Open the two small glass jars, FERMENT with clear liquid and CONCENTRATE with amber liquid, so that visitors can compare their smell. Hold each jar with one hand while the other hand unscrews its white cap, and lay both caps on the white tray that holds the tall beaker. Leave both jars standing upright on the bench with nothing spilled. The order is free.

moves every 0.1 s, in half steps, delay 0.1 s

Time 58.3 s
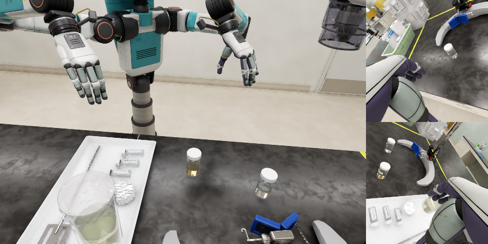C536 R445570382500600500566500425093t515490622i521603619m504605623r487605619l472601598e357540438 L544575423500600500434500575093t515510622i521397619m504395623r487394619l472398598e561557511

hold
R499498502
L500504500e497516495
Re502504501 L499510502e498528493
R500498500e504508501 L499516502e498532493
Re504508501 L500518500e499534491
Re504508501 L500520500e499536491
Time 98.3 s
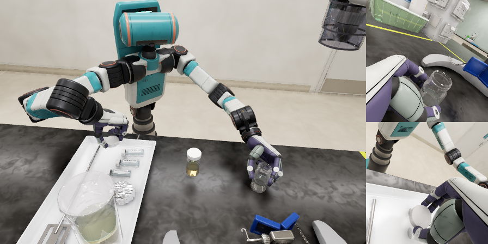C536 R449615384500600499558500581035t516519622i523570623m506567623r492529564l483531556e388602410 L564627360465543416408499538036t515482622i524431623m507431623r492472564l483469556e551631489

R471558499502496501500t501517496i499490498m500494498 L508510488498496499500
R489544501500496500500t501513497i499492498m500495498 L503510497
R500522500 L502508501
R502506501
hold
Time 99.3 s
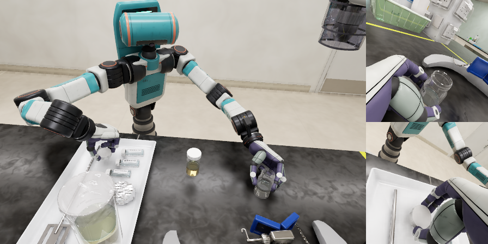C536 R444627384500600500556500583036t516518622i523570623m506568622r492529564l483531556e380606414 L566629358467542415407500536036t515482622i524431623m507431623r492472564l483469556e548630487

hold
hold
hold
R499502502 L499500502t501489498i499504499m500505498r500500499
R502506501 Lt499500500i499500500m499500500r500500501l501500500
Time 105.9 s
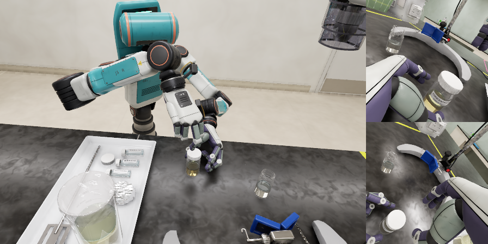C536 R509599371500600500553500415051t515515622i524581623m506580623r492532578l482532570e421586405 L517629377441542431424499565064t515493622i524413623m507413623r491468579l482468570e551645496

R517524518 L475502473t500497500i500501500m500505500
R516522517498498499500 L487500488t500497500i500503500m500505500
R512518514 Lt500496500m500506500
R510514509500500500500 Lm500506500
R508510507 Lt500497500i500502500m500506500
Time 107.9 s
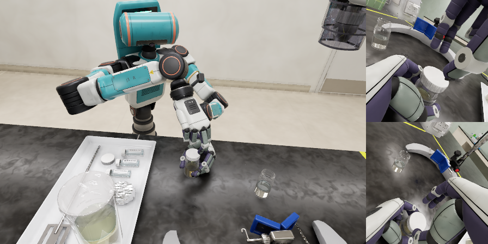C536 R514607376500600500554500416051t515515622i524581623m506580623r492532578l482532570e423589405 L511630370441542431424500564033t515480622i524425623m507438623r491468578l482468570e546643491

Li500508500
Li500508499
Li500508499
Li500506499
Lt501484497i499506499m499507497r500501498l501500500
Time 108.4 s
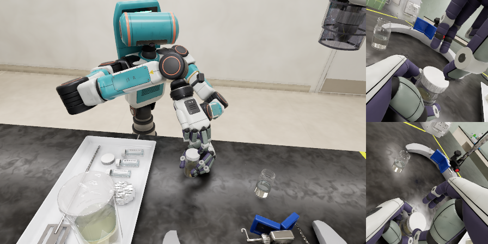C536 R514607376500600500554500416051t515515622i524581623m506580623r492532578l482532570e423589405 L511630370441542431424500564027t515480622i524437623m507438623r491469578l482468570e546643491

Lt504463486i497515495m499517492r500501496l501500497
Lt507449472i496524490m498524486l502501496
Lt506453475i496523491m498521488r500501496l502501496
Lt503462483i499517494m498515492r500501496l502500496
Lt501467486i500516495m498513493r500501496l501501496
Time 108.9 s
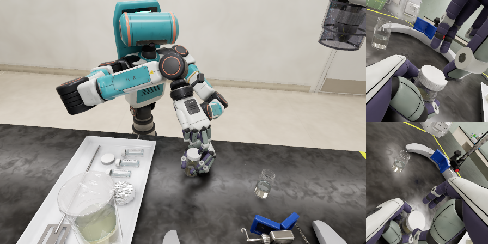C536 R514607376500600500554500416051t515515622i524581623m506580623r492532578l482532570e423589405 L511630370441542431424500564017t518474620i523441622m507443621r492469573l483469565e546643491

Lt501466485i496515495m497514492r500501496l501501496
Lt503466485m497515492r500501496l501500496
Lt503466485i498518494r500501496l501500497
Lr500500496
R498502499 Lt503467485l500499498
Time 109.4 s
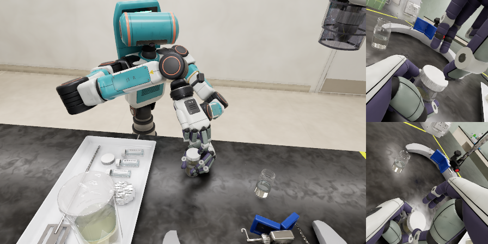C536 R514607376500600500554500416051t515515622i524581623m506580623r492532578l482532570e423589405 L511630370441542431424500564018t515474620i523439622m506443621r492470567l483470559e546643491

R497510495 Lr500501497
R497520491499502502500
R497530489
R497534491500502500500e490510497
R497530495
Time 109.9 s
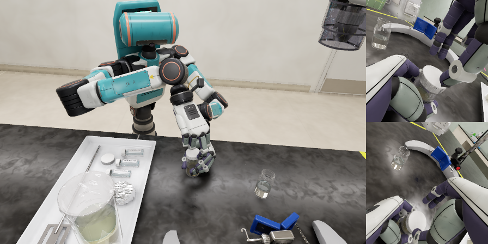C536 R514611374499600500553500415051t515515622i524581623m506580623r492532578l482532570e423591404 L511630370441542431424500564017t514473620i524440622m508443621r492471564l482469557e546643491

R498520499
hold
Lt506464483i496519493m497517491l501500500
Lt507460479i496522491m497519489
Rt500502500 Lt507456475i495525490m497522487
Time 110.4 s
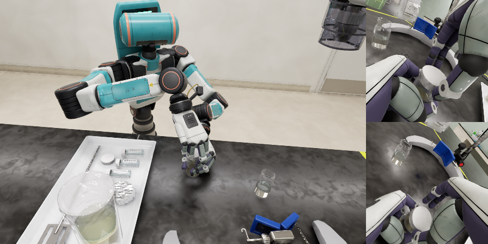C536 R513617373500600500553500415053t515513622i524581623m506580623r492532578l482532570e421592404 L512630370441542431424499564017t515473620i524440622m508443621r492471564l482469557e546644491

Rt500501500i500499500m500497500 Lm497521487
Ri500496500m500494500 Lt503464482i502521492m499514491r500500499l501500500
Lt502469487i499516494m499511493
Ri500496500m500494500
Ri500495500m500494500 Lt501469486i500517494r499500500
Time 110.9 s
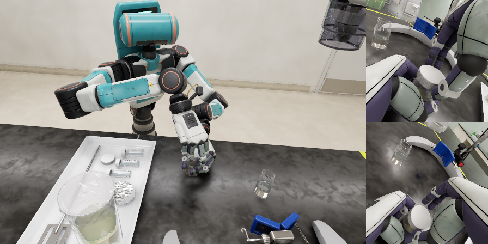C536 R513616373500600500553500415048t515514622i524577623m506575623r492532578l482532570e421592404 L511630370441542431424500564015t517473620i521441622m505445621r493471562l483469556e546644491

Ri500494500m500494500
Ri500493500m500494500 Lt501469487i498515495l501500501
Ri500493500m500494500
Ri500493500m500494500
Ri500493500m500494500
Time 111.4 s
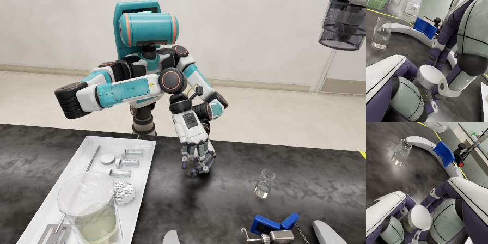C536 R513616373500600500553500415040t515514622i524569623m506567623r492532578l482532570e421592404 L511630370441542431424500564015t517472620i522441622m504444621r492471562l483469556e546644491

Ri500499500m500494500 Lt500469487i498516494
R499500502t500505499i499495499m500498499
Rt501523495i498487497m499491495r500499497l500500499
Rt503536489i497480495m499485492r500499496l501499496
hold
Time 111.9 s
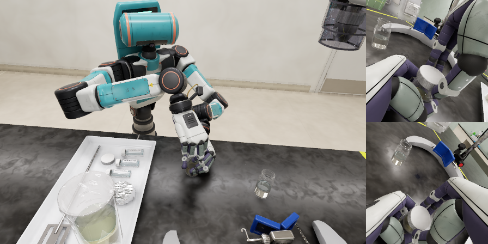C536 R514617373500600500553500415035t515515622i524566623m506562623r492532578l482532570e421592404 L511630371441542431423500564015t516473620i522442621m504444621r492471562l483469556e546644491

Rt504534489i497479494m500484493r500499496l502499496 Lt499469487i499515495
Rr500499496l501500496
Rr500499496l501500496
Rt504538486i496478493m498484492r500499496l501499496 Lt500467486m501513493
Rt504542484i495476493m497482491r500499496l501500496 Lt501463482i497518493m500516491
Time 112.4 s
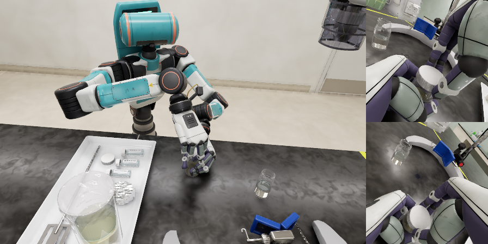C536 R513617373500600500552500415032t515516622i525565623m508560622r492530572l483531563e421592404 L512630370441542431423500564015t515473620i523442622m504444621r492471563l483469556e546644491

Rt505546480i495474491m497480489r500499496 Lt502459478i497521491m499518489
Rt503533490i496483495m498487494r500500498l500500499 Lt503457475i496523490
Rt501508499i498496499m502498499r500500501l500500502 Lt503457476
Rt499499500i495501500m503505502r500501502l500500502 Li499523490m498518489
Rt498498500i498500500m502505501l500500502 Li497521491
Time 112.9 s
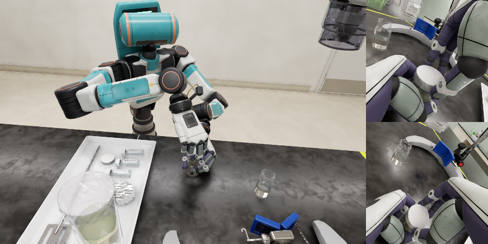C536 R513616373500600500552500415031t517516622i528566623m506557621r492529569l484531559e421592404 L512629370442542430423499564013t515472619i523443621m507445620r492471563l483469556e546643491

Ri499500500
Rt498500499i499501500m501503500
Rt499497499i500503500m501505500
Rt499496499i499510499m500512500r500500503l500500502
R500498500t499497500m499515501r499501503l499501505
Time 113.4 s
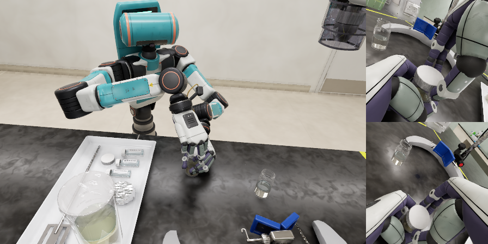C536 R513617373500600500553500415040t515512622i526569623m508565622r492530571l483531561e421592404 L511629370441542431424500565013t515472620i521443621m506445621r492471563l483469556e546643491

Rt500502500i498507499m498511500l499501505
Rt500505500i499502500m499505500r499501503
Rt500506500m499501500r500501503l500501502
Rl500501502
Rt500504500r500500502l500501502
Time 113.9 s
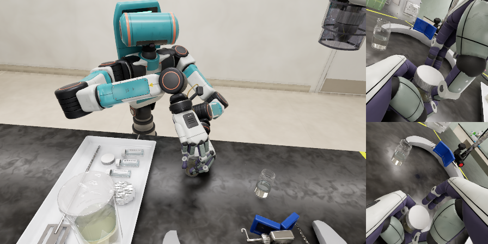C536 R514616373500600500553500415049t515513622i524577623m507577622r491531576l482532566e421592404 L511629370441542431424500565013t515472620i521442621m505445621r492471563l483469556e546643491

R501498503t500504500l500500504
R508498507t500504500 Lt502457476
R514498509t501505500
R511500505
Ri499500500
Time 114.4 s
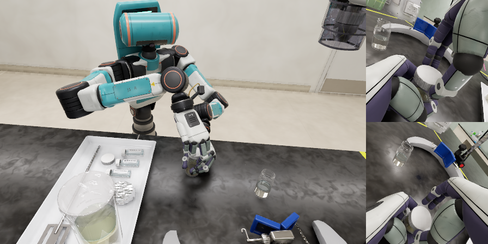C536 R515616374500600500553500415048t512514622i524577623m506577623r491531578l482532570e423592404 L512629371441542431424499565013t515472619i521442621m505445621r492471563l483469556e546643491

Rt504506499
Rt505506499
Rt504503499i500498500m500498500 Lt501457476i498522490
Rt503501500i500495500m500495500
hold
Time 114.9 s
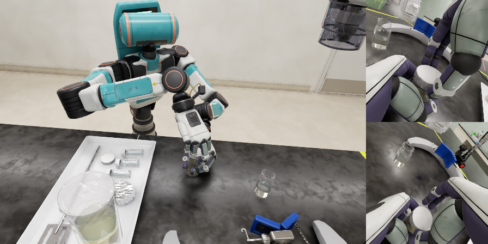C536 R515616375500600500553500415047t513515622i523577623m506577623r491531578l482532570e423592404 L512629371441542431424499565013t515472619i522442621m505445621r492471563l483469556e546643491

Ri500496500m500495500 Li497520491m499519488
Ri500496500m500495500
Ri500496500
Ri500496500m500495500 Lt500458477i497518493
Ri500496500m500495500
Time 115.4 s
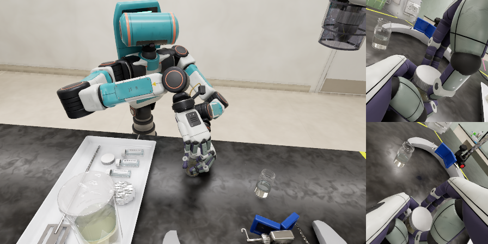C536 R515616375500600500553500415041t513514622i523570623m506569623r491531578l482532570e423592404 L512629371441542431424499565012t515472619i523444621m506445621r492471563l483469556e546643491

Ri500496500 Li498520491
Rt502505500i500499500m500499500 Li501527488
Rt503523495i499492498m499492497r500499497l501500499
Rt505539487i498484496m499484493r500499496l501499497 Li498521491
Rt507548480i497480493m499480490l502499496 Li497518492
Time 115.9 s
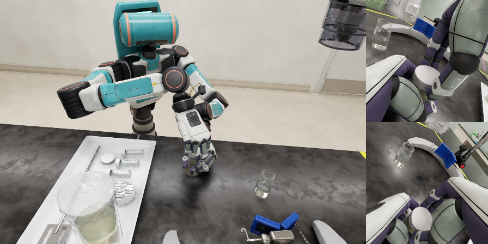C536 R515616375500600500553500415037t513514622i523566623m506565623r491531578l482532570e423592404 L512629371441542431424499565013t515472619i523444621m506445621r492471563l483469556e546643491

Rr500499496l502499496
Rt507547480i497478493m499480491r500499496l502500496
Ri498477493r500499496l501499496
Rr500499496l501499496 Li497520492
Rm502480490r500499496l500500497
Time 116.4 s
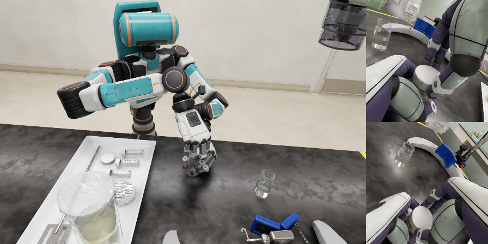C536 R515616375500600500553500415033t512517622i523566623m503563622r491530573l484531563e423592404 L512629371441542431424499565013t515472619i522443621m506445621r492471563l483469556e546643491

Ri496477492m502481491r500499496l500500498
R500500500m501482491r500499496l500500498 Li496518493
Rr500499496l500500498
Li494516494
Rr500500496l500501499 Li491511496
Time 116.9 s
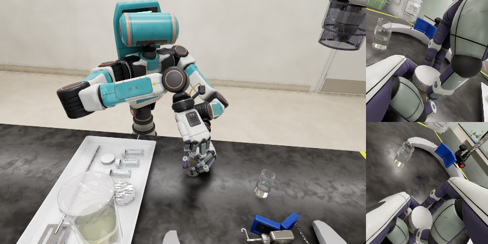C536 R515616375500600500552500415033t513516622i523565623m506562622r492528568l484530558e423592404 L512629371441542431423499564012t514472619i530445621m506445621r492471563l483469556e546643491

Rt505537487i498483495m499486494r500500498 Li492513495
Rt501513498i499494499m499495498r500501500 Li494519492
R504498501t500499500i499500500m499500500r500500502l500499501 Li495521491
Ri499500500
R502500501t500500499i500501500m501501500 Lt501458477i495518493
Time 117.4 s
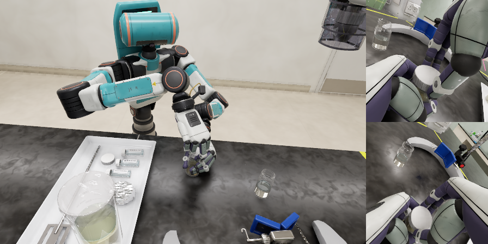C536 R515616375500600500552500415036t513514623i523566623m506563622r492528567l483530557e423592404 L512629371441542431423499564013t514472619i525444621m506445621r492471563l483469556e546643491

Rt500500499i500501500
Rt500499499i500503500m501503500 Li494516494
Rt501499499i500507500m500510500r500501503l500500502 Lt502458477i491512495
Rt503501499i501509500m500512500r500502505l500501508
Rt504504500r500502507l500501508 Li492516493
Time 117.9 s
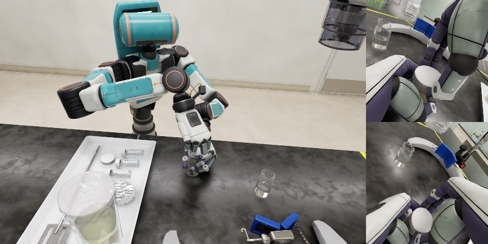C536 R516616375500600500553500415045t512511622i523571623m507570623r492528569l483530559e423592404 L512629371441542431424499564013t514472619i526443621m506445621r492471563l483469556e546643491

Rt503506500r500502506l500501507 Li495520491
Rt503506500l500501504
Rt502506499m499501500r499501502 Li497522491
Rt502506499r499501502l500501502
Rt501506499l500501502
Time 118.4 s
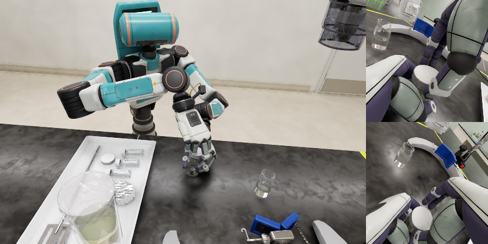C536 R516616375500600500553500415048t516514622i524577623m507577623r492531577l483531567e423592404 L512629371441542431424499565013t514471619i523443621m506445621r492471563l483469556e546643491

R504500501t501506499l500501502
R508500502t501507499l500501502 Li495520491
hold
R504498499t502508499l500501502
Rt503508499 Lt502459478i497522490
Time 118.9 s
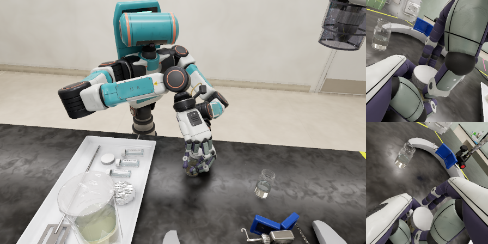C536 R516616375500600500553500415047t514515622i524577623m506577623r491532579l482532569e424592404 L512629371441542431424499565013t515471619i522442621m506445621r492471563l483469556e546643491

R502500501
Rt502504500i500498500m500499500l500500501
Rt502501500i500495500m500496500 Li496521491m498520487
Rt501501500i500495500
Ri500495500m500496500
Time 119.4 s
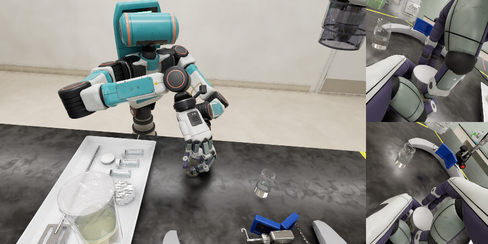C536 R516616375500600500553500415046t514515622i524575623m506576623r491532579l482532570e424592404 L512629371441542431424499565012t515471619i524444621m506445621r492471563l483469556e546643491

Ri500495500m500496500
Ri500495500m500496500
Ri500495500m500496500
Rt502502500i500494500m500496500
Rm500496501
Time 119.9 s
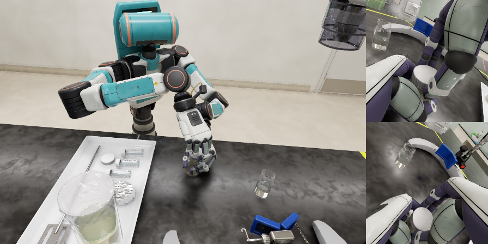C536 R516616375500600500553500415040t513514622i524567623m506570623r491532579l482532570e424592404 L512629371441542431424499565012t515471619i524443621m506445621r492471563l483469556e546643491

Ri500499500m500496501
Rm500495500
Rm500494500
Rt503521496i499489498m500492497r500499497l500500499
Rt505537489i497480495m500484493r501499496l501499497
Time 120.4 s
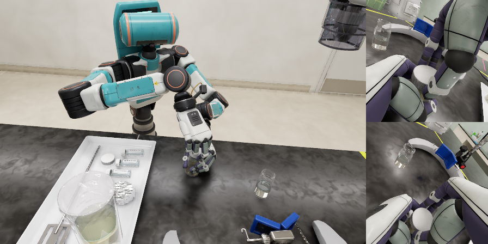C536 R516616375500600500553500415038t513513623i524566623m506565624r491532579l482532570e424592404 L512629371441542431424499565012t515471619i524443621m507445621r492471563l483469556e546643491

Rt507549480i496474492m499478488l501499496
Ri496476492r500499496l502499496
Rt508550479i496476492m498478489r500499496l502500496
Rr500499496l501500496
Rr500499496l501499496
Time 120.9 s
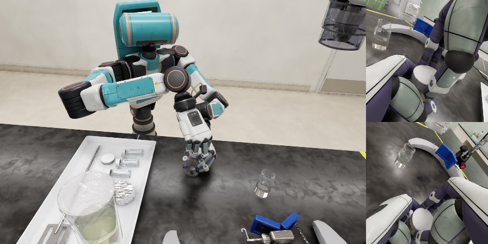C536 R516616375500600500553500415034t512514623i523563623m507563623r491530574l483531565e424592404 L512629371441542431424500565012t515471619i524444621m507445621r492471563l483469556e546643491

Rt509550478r500499496l500499496
Rr500499496l500500496
R502500501500496500500
R503500503500480500500m495478489r500499496
R503500503500462500500r500500496l500500498
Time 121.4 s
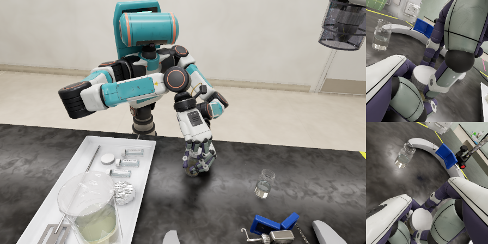C536 R517616375499600500555500416034t513513623i521563623m510563623r492529569l483531558e423592404 L512629371441542431423500564012t515471619i524444621m507445621r492471563l483469556e546643491

R503500503500446500500
R505500504500436500500i499475491m500481490r500500496
R505500506501432498500
R505500510501432498500t496550478m499483491r500500497e499512497 Lt502459479i496519492m498521486
R505500512501430498500t490550478i492479493e507508498 Li496516493
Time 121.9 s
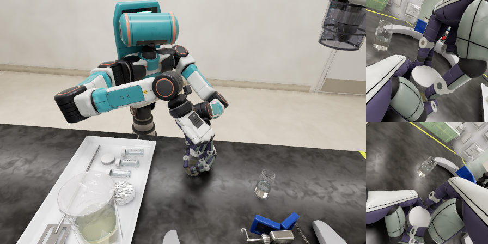C536 R517616375499600500587500451033t528513623i529562623m510559621r492529565l483531556e420596403 L512629371442542430423500564011t516472619i523446620m507444621r492471562l482469555e546644491

R503498511500430500500m496486493
R502498507500438500500t487549478
R502498507501448498500t485548479i492475492m500487494 Lt497460478i495509496m498522485l501500502
R502498507501468498500t482547479i493474491 L496504499500504500500
hold
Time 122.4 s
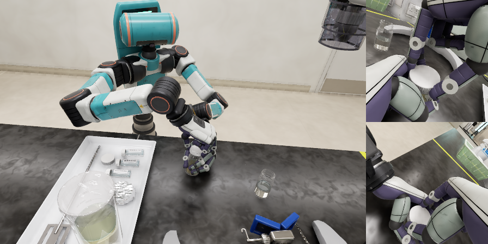C536 R518616377500600500600500504029t532518621i525565623m504558621r492529564l483531556e425599403 L512629371443542429422500563008t520470619i526449619m506445620r491472559l482470555e546644491

R499498502500494500500t480545479i497470489m502486492 Lt495461479i496512495m498520487
Ri497472491m503484491
Lt494461478i497514494
L500498500500500500500
Ri499468489m499484492
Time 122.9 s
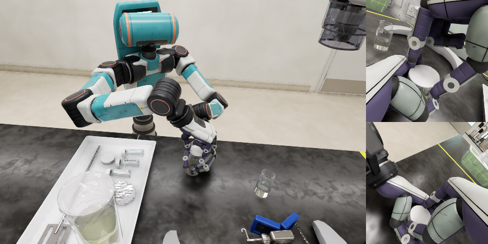C536 R518616377500600500600500508031t532518621i520567623m507560622r492529564l483531556e426599403 L512629371444542429422501562008t521470619i522447620m506446620r491472560l481470555e546644491

hold
hold
Ri497471490m498485492 L499498502500500500500
hold
Ri496475492
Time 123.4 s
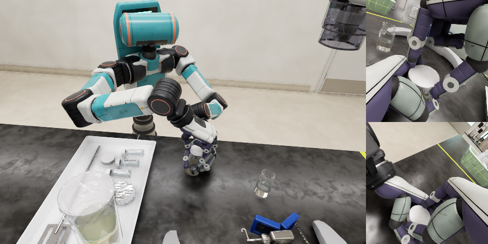C536 R518616377500600500600500508031t531517621i524566623m506560622r492529564l483531556e426599403 L513629371447543427419502559008t521470619i522447620m506446620r491472560l481470555e545644490

Ri493479494m501484492
R499500502 L499498502500500500500
Rt483545480i495475493m501482491 L499498502
Rm498482491
Rm496483492
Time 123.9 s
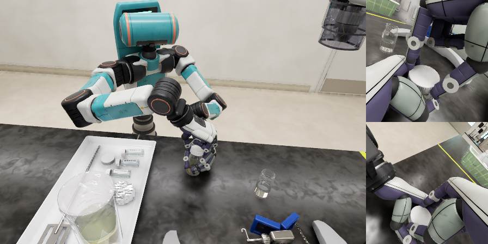C536 R518616378500600500600500508032t528517621i526566623m510563623r492529564l483531556e425599403 L513629370449543425418501557008t521470619i522447620m506446620r491472560l481470555e544645490

Lt493459477i498513494m498518487
Rt489543483i496481495m497486494 Lt494464482i499511495m498516490r501499502l501500502
Rt494518497i499492499m500494498r500500499 L495500503499510502500t496484494i500505498m499507496r500500501l501500501
Rt501499500i501500500m502500500r500500501 L491502501499518504500t500501500i501500500m500499500r499500500l500500499
Ri500501500r499500500 L494502500499516504500i499499500r499500500l500500499
